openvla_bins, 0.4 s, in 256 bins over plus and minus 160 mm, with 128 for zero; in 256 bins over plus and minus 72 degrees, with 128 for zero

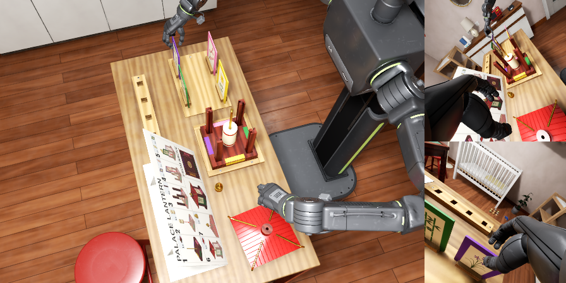R -137 -365 1434, 4 58 81, -96 26 -13, 20, tips 12 23 105, 20 56 105, 5 55 105, -8 34 56, -18 33 50. L 165 165 1048, -1 44 90, 61 71 -34, 49, tips 13 -8 104, 20 -71 106, 5 -70 105, -8 -34 56, -18 -33 50. Base. Camera 1296, 1 -44 -90

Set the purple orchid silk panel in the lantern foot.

128 131 135 128 128 128 64 128 128 128 128 128 128 128 128 128 128 128 128 128 128 128 128 128 128 128 128 128 157 128 128 128 128 128 128 128 128 128 128 128 128 128 128 128 128 128 128
